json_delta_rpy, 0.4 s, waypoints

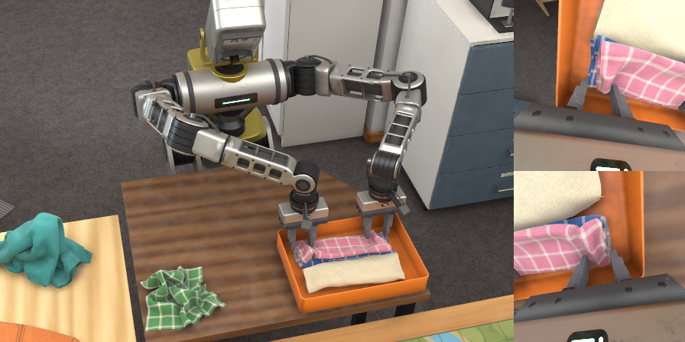R 501 64 822, 8 0 -100, -3 -100 0, 38. L 511 260 821, 9 0 -100, -4 -100 0, 40. Base. Camera 1632 -407 2164, -71 22 -67, 28 96 2

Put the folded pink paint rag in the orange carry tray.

{"right": {"position": {"x": 0.3, "y": -0.7, "z": 5.4}, "rotation": {"roll": -0.1, "pitch": 0.0, "yaw": 0.0}, "grip": 0.37}, "left": {"position": {"x": 0.1, "y": 0.0, "z": 5.5}, "rotation": {"roll": 0.1, "pitch": 0.4, "yaw": 0.0}}, "base": {"forward": -0.1, "left": 0.0, "turn_left": 0.0}}
